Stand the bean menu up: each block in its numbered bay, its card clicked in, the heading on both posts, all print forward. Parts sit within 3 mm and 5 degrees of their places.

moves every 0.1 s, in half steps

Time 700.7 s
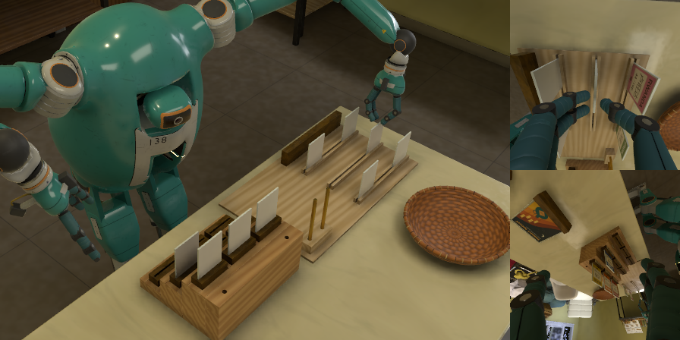C540 R432731485546588515468501595126t500425646i512574647m488574647e344679520 L605782657488598485577500436014t500516645i512485646m488485646e551692695

hold
hold
L500520500
L501540498
L500556500
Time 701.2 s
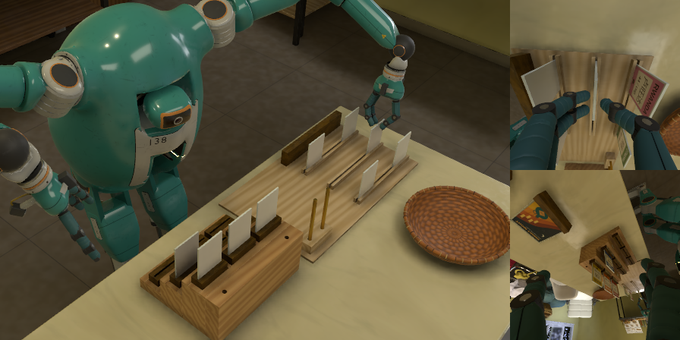C540 R432731485546588515468501595126t500425646i512574647m488574647e344679520 L605788657488598484577500436014t500516645i512485646m488485646e552694694

L500560500t500496500i500503500m500504500
L500546500t500495500i500504500
L500524500t500495500m500504500
L500508500t500495500i500504500m500505500
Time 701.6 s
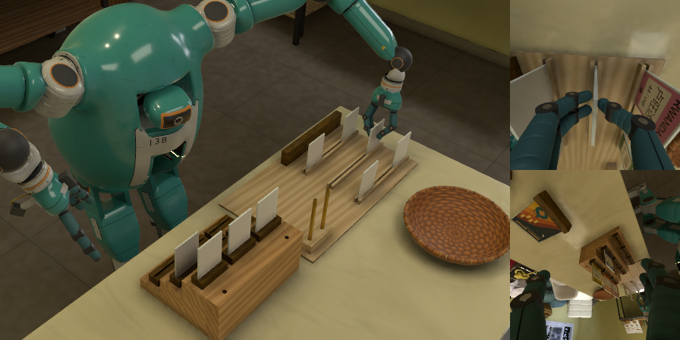C540 R432731485546588515468501595126t500425646i512574647m488574647e344679520 L605796657487598485577500436006t500511645i512488646m488489646e555698691

Lt500495500i500504500
Lt500495500i500504500m500505500
Lt500500499i500504500m500500499
Lt500494497i500503498m500504498
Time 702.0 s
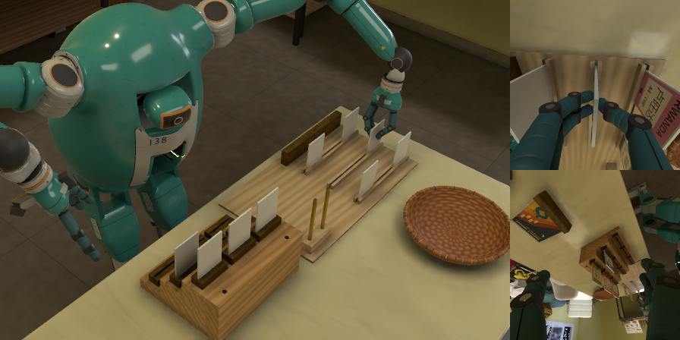C540 R432731485546588515468501595126t500425646i512574647m488574647e344679520 L605796657488598485577500436002t500510646i512491647m488491647e555698691

L500496500t500485492i500510495m500511495
L500488500t500476487i500516492m500518492
L500474500t500476486i500518491m500519491
L497466497
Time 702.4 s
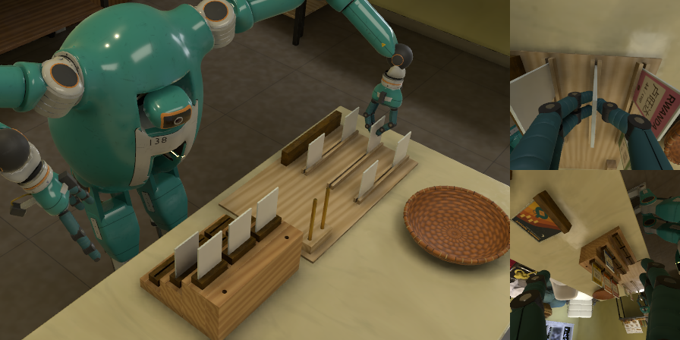C540 R432731485546588515468501595126t500425646i512574647m488574647e344679520 L605793657488598485577500436000t500507645i512491646m488492646e554697692

L482468482t500478487
L463476463
L443480443
L432482429
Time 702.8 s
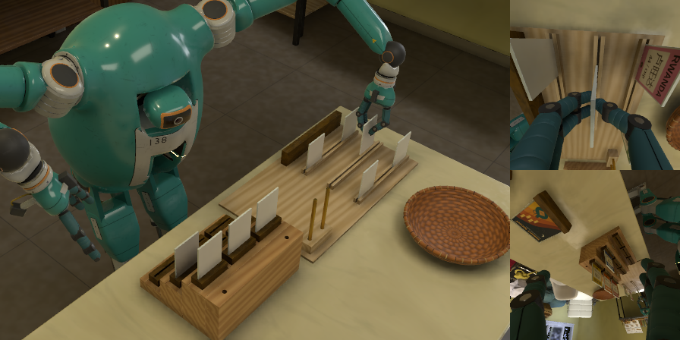C540 R432731485546588515468501595126t500425646i512574647m488574647e344679520 L598788649488598485577500436000t500507645i512491646m488492646e551693695

L427482422502500501500
L424484422
L426482421
L424480422
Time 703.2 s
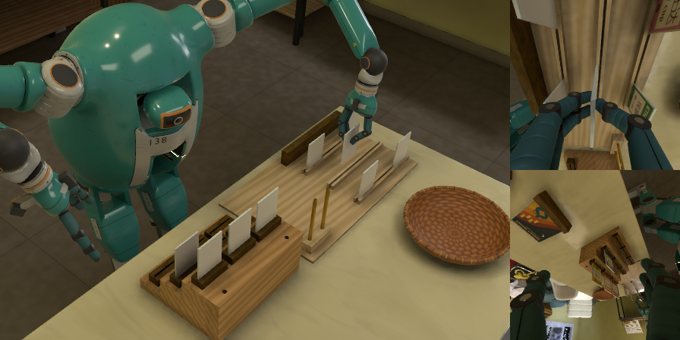C540 R432731485546588515468501595126t500425646i512574647m488574647e344679520 L580784631488598485577500436000t500507645i512491646m488492646e551691695

L426478421500502503500
Re500500500 L427478422e516492466
L427478422
L427478422
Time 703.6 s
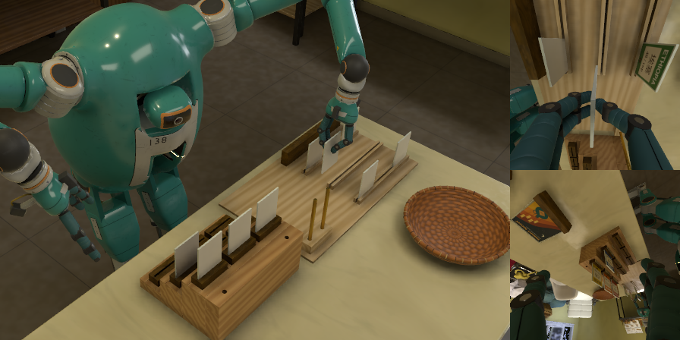C540 R432731485546588515468501595126t500425646i512574647m488574647e344679520 L564779614487598486576501435000t500507645i512491646m488492646e554690689

L426480423
L427478422500500503500
L424480422
L424482422e519490422
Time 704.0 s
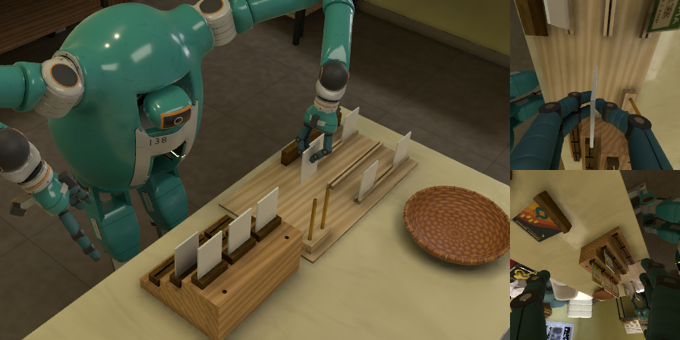C540 R432731485546588515468501595126t500425646i512574647m488574647e344679520 L548775597486598486576502435000t500507645i512491646m488492646e559690677

L424482422
L423482424
L422486425502500501500
L422488425
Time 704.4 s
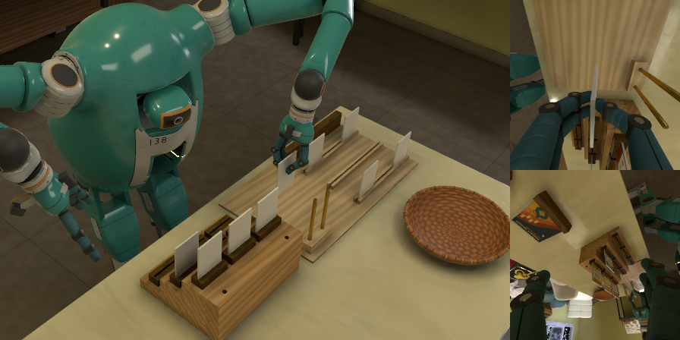C540 R432731485546588515468501595126t500425646i512574647m488574647e344679520 L531771581485598487576503435000t500507645i512491646m488492646e562688658

L423488424e495492398
L423490424e488490397
L422490422500500503500e481494397
L422492422e474498399
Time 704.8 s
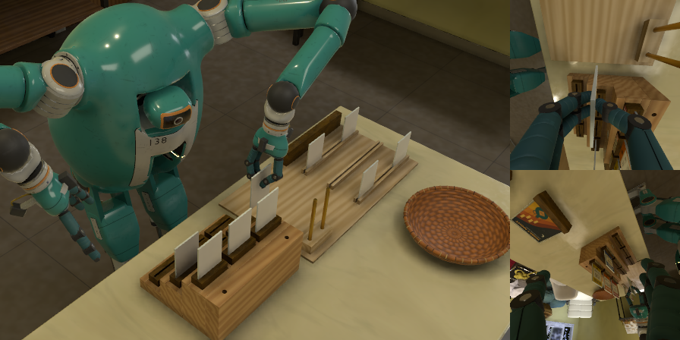C540 R432731485546588515468501595126t500425646i512574647m488574647e344679520 L514769564484598488576504435000t500507645i512491646m488492646e560687635

L426492421
L427494419
L431494417499500502500
L437494414
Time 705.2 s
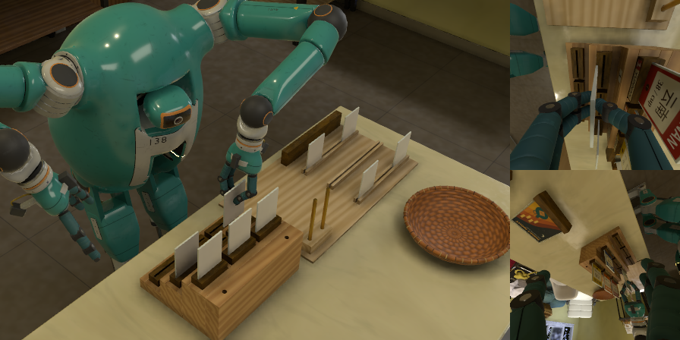C540 R432731485546588515468501595126t500425646i512574647m488574647e344679520 L499768547483598488576505435000t500507645i512491646m488492646e551687614

L445496416
L456502425502500501500
L472512447
L486520470499500502500
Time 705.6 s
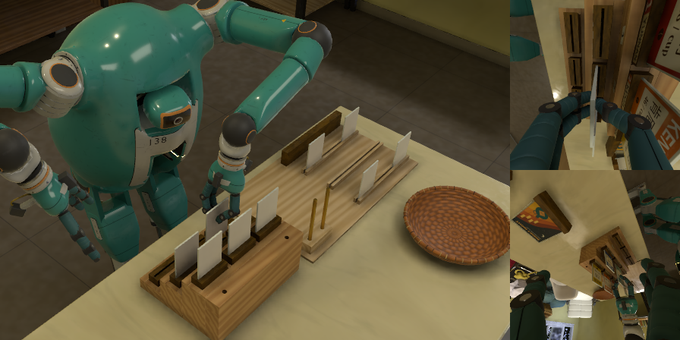C540 R432731485546588515468501595126t500425646i512574647m488574647e344679520 L491769533483598489576506435000t500507645i512491646m488492646e542691600

L495516488
hold
L500500500
hold
hold
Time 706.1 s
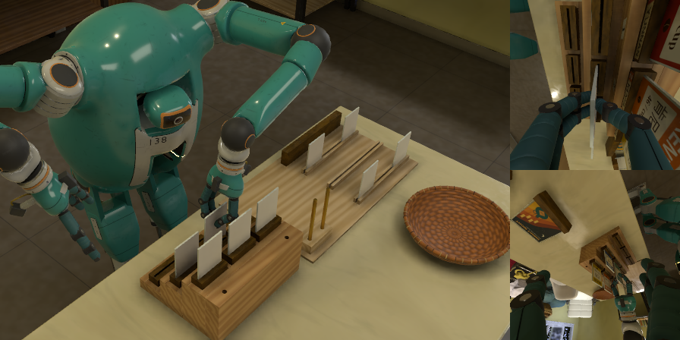C540 R432731485546588515468501595126t500425646i512574647m488574647e344679520 L490770532482598488576506435000t500507645i512491646m488492646e541693598

L501502498497500497500
L501506498
L500508500497500497500
L500510500
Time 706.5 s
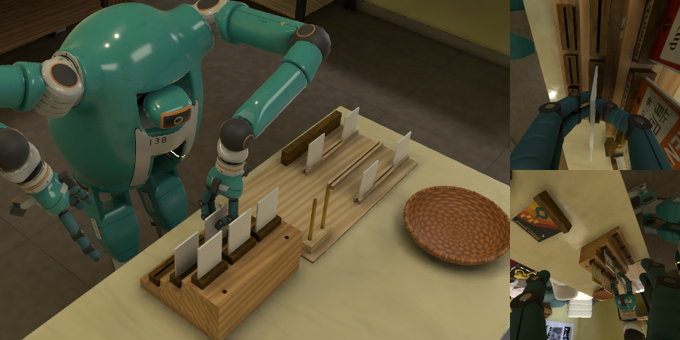C540 R432731485546588515468501595126t500425646i512574647m488574647e344679520 L490772532484598486576503435000t500507645i512491646m488492646e541693598

L500512500
L500516500
L500514500
L500508500
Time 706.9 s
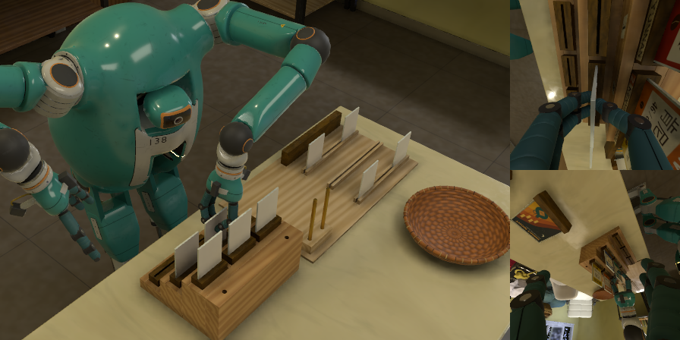C540 R432731485546588515468501595126t500425646i512574647m488574647e344679520 L490774532484598486576503435000t500507645i512491646m488492646e541694598

hold
L500504500
hold
Lt500479488i500519491
hold
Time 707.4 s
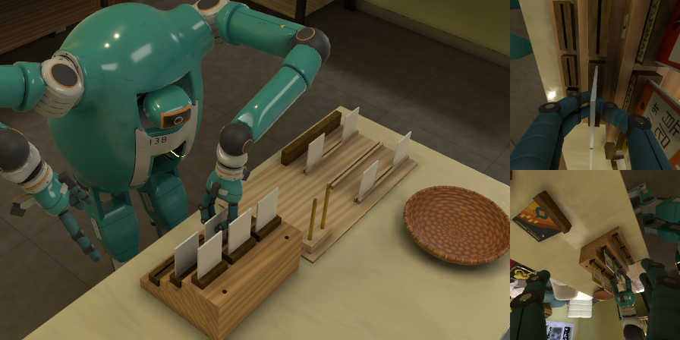C540 R432731485546588515468501595126t500425646i512574647m488574647e344679520 L490775532484598486576503435000t500507645i512492646m488492646e541694598

L502508501
L502516501
L500518500
L500520500e497504495
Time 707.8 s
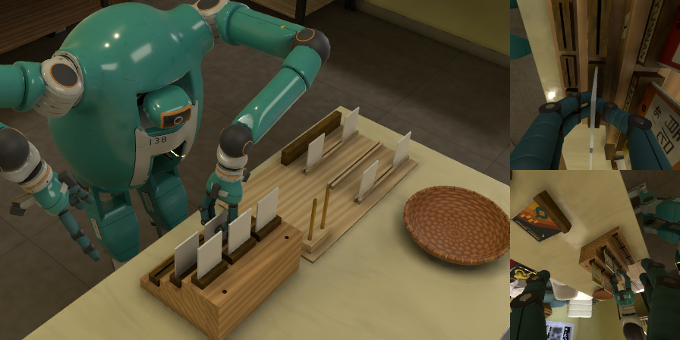C540 R432731485546588515468501595126t500425646i512574647m488574647e344679520 L490776532484598486576503435000t500507645i512492646m488492646e541695598

hold
hold
L502506501
L502500501
L500494500
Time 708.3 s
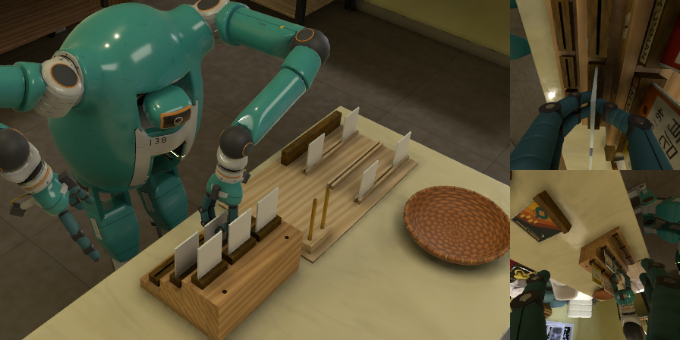C540 R432731485546588515468501595126t500425646i512574647m488574647e344679520 L490777532484598486576503435000t500507645i512492646m488492646e541695597

L500492500
L500490500
hold
hold
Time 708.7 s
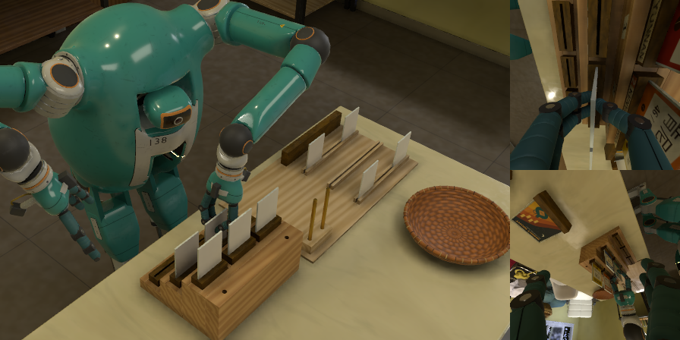C540 R432731485546588515468501595126t500425646i512574647m488574647e344679520 L491775532484598486576503435000t500507645i512492646m488492646e541694598

hold
hold
L500506500t500489495i500510496m500510496
L500510500t500499500i500501500m500501500
Lt500501500i500499500m500499500
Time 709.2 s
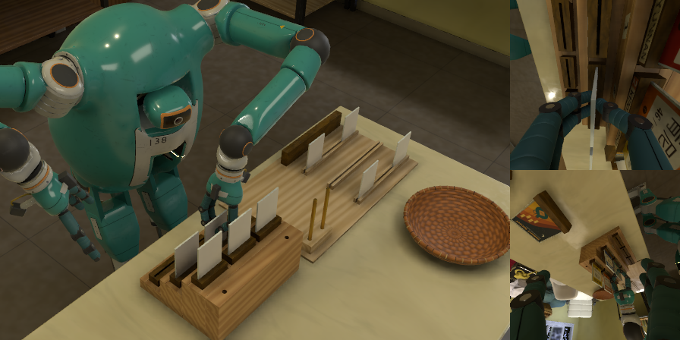C540 R432731485546588515468501595126t500425646i512574647m488574647e344679520 L490776532484598486576503435000t500508645i512491646m488491647e541694597

Lt500502500i500497500m500497500
Lt500503499i500496499m500496499
Lt500506500i500495500m500495500
Lt500506500
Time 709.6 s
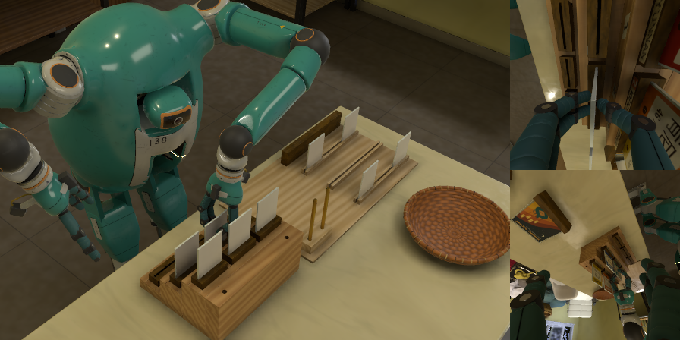C540 R432731485546588515468501595126t500425646i512574647m488574647e344679520 L491777532484598486576503435006t500511645i512487646m488488646e541695597

Li500498501
L500496500
L500492500
L500482500
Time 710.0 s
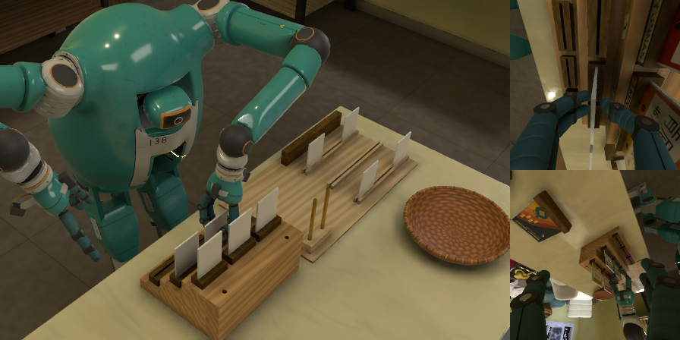C540 R432731485546588515468501595126t500425646i512574647m488574647e344679520 L491775532484598486576503435013t500516645i512485647m488485646e541694598

L500472500
L500454500
L502440501
L510446516
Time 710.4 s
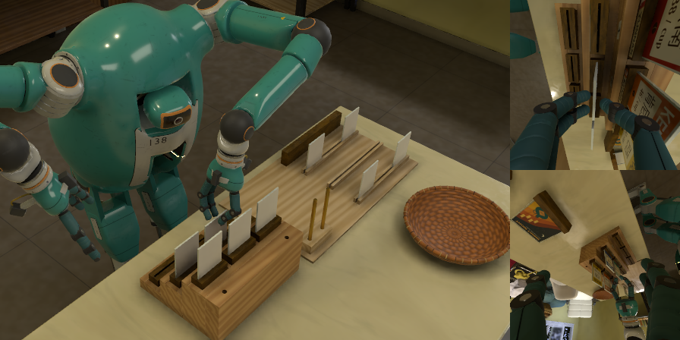C540 R432731485546588515468501595126t500425646i512574647m488574647e344679520 L491765532484598486576503435013t500516645i512485647m488485646e541689599

L523460535
L541474556
L557480572
L567490578
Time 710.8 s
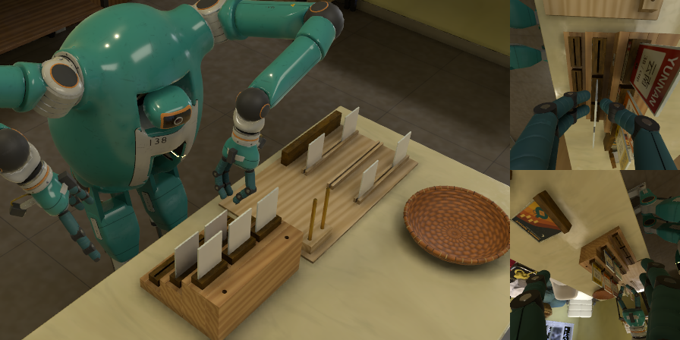C540 R432731485546588515468501595126t500425646i512574647m488574647e344679520 L501759545484598486576503435013t500516645i512485647m488485646e549684611

L574498577501500498500
L578506572e540496589
L581510569e534500592
L582514565500500500500e528506590
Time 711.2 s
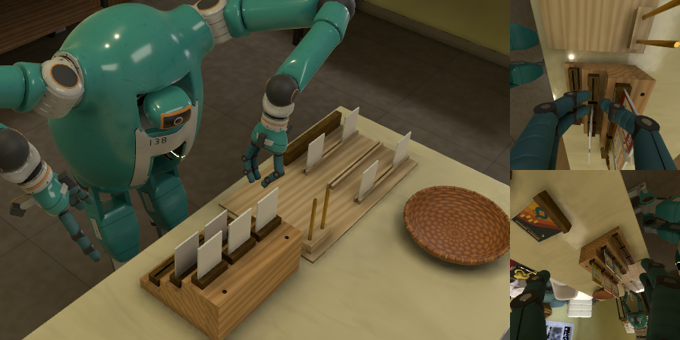C540 R432731485546588515468501595126t500425646i512574647m488574647e344679520 L517761560485598486576502436013t500516645i512485647m488485646e558684631

L583516563
L584522562501500498500
L587520558
L587522556
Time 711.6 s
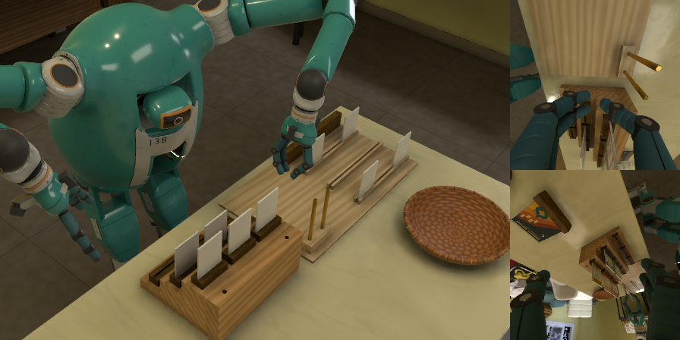C540 R432731485546588515468501595126t500425646i512574647m488574647e344679520 L536765573486598485576502436013t500516645i512485647m488485646e562687650

L587524556
L588524554500500497500
L589524553e496504557
L589524553
